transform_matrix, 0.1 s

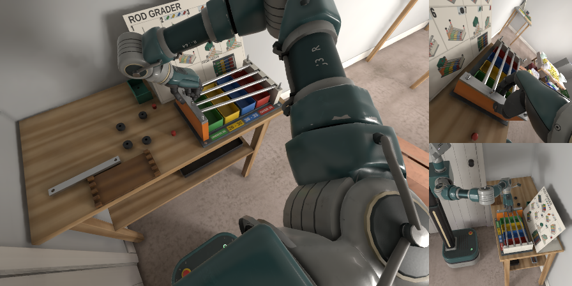R 531 -200 118, -1 -2 -100, 1 -100 2, 22, tips 14 27 124, 24 64 125, 6 64 125, -10 43 56, -22 42 51. Base. Head -32 59. Camera 112 -39 563, 44 -27 -86, -53 -85 0
matrix: 1.000 0.008 -0.011 0.531 0.008 -1.000 -0.022 -0.200 -0.011 0.022 -1.000 0.118; gripper: 0.022; thumb: 0.014 0.027 0.124; index: 0.024 0.064 0.125; middle: 0.006 0.064 0.125; ring: -0.010 0.043 0.056; little: -0.022 0.042 0.051
base: 0.000 0.000 0.000
head: -0.559 1.022

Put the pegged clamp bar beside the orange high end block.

matrix: 1.000 0.010 -0.009 0.530 0.010 -1.000 -0.022 -0.200 -0.010 0.021 -1.000 0.118; gripper: 0.027; thumb: 0.014 0.024 0.124; index: 0.024 0.068 0.125; middle: 0.006 0.069 0.125; ring: -0.010 0.043 0.058; little: -0.022 0.042 0.052
